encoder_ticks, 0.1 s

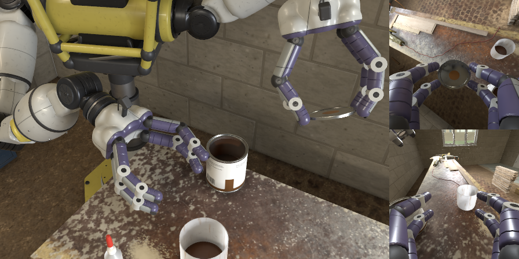R joints 58 -9 -52 95 -149 60 -73, 718 400 133, 47 82 -32, 87 -50 -2, 130, tips 30 -78 235, 29 78 235, -29 78 235, -29 -78 235. L joints 3 127 17 103 -75 76 -67, 653 707 324, 46 26 -85, 7 -96 -26, 84, tips 30 55 234, 29 -55 234, -29 -53 234, -29 55 234. Torso joints 400. Camera 1295 553 779, -75 -14 -64, -18 98 -1
2713,1942,1454,3130,357,2733,1220,130,30,-78,235,29,78,235,-29,78,235,-29,-78,235,2084,3492,2239,3223,1199,2916,1283,84,30,55,234,29,-55,234,-29,-53,234,-29,55,234,400

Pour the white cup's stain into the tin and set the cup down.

2765,1949,1384,3083,270,2721,1361,130,30,-79,235,29,78,235,-29,78,235,-29,-78,235,2101,3483,2228,3228,1160,2898,1284,69,29,45,232,30,-39,231,-28,-41,232,-28,41,232,400
